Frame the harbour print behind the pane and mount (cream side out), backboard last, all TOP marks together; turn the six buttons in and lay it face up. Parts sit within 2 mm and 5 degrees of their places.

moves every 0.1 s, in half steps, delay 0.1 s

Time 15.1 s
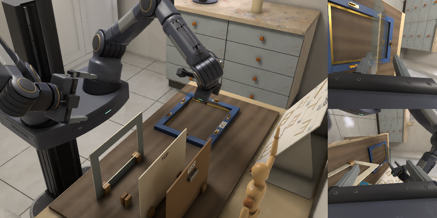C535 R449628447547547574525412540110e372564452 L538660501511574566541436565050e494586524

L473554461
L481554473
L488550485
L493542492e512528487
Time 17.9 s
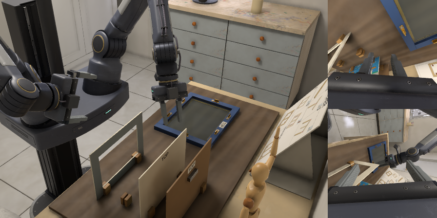C535 R449628447547547574525412540110e372564452 L508671475510589456596502526040e492570561

L462482490453542507500e577568587
L460482491452542507500e590600593
L459480492452544507500e598640598
L459478492451544505500e594678593
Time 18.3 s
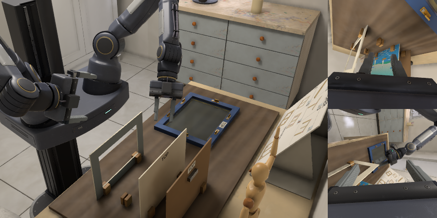C535 R449628447547547574525412540110e372564452 L500667472488569429599510493040e507583579

L462476495449544506500e576700579
L465478498453540507500e552698553
L466480500460536506500
L472486500469526503500
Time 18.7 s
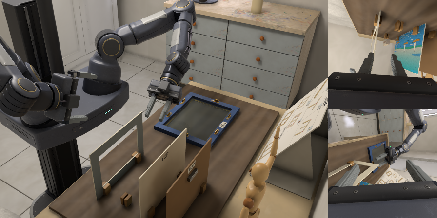C535 R449628447547547574525412540110e372564452 L492663471461541417592506460040e523621595

L481490501479518501500
L489494500490510502500
hold
hold
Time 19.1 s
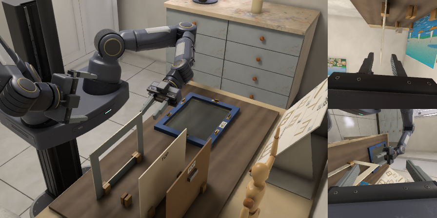C535 R449628447547547574525412540110e372564452 L488661471449526418585500447040e524641597

hold
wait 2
L496500501
L496500500
hold
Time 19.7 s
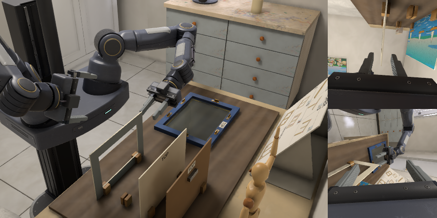C535 R449628447547547574525412540110e372564452 L487661471449526418585500447040e524642597

hold
hold
L488504485
L477508466
L470512454
